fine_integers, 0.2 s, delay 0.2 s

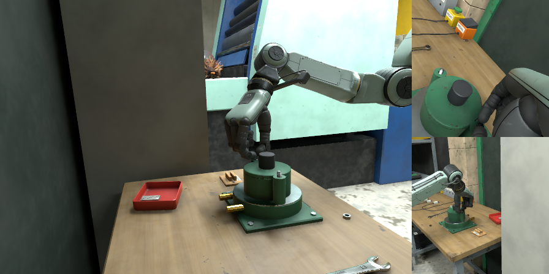R 697 35 916, -6 9 -99, 85 53 0, 0, tips 23 41 128, 24 68 131, 8 53 83, -13 48 74. Camera 896 643 1110, -14 -97 -21, -99 15 -5
69683,3513,91598,-14722,-26645,-748,23,2267,4120,12799,2443,6830,13052,789,5275,8311,-1314,4835,7401

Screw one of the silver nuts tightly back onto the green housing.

69599,3439,91492,-21774,-21578,-1134,23,2281,4642,12597,2543,6078,12656,792,5278,7776,-1313,4948,6919
